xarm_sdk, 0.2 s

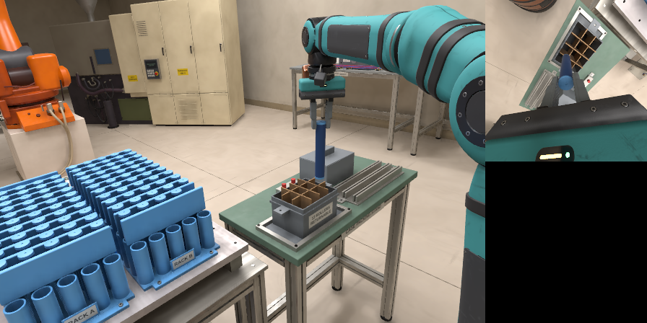R 417 -494 274, 0 1 -100, 91 42 1, 26. Camera 211 358 536, 43 -82 -38, -90 -44 -8
arm.set_servo_cartesian([416.6, -494.5, 273.8, 179.6, -0.2, 114.6])
arm.set_gripper_position(198)

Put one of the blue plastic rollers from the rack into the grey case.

arm.set_servo_cartesian([400.6, -509.3, 261.3, 180.2, -0.1, 112.1])
arm.set_gripper_position(1)
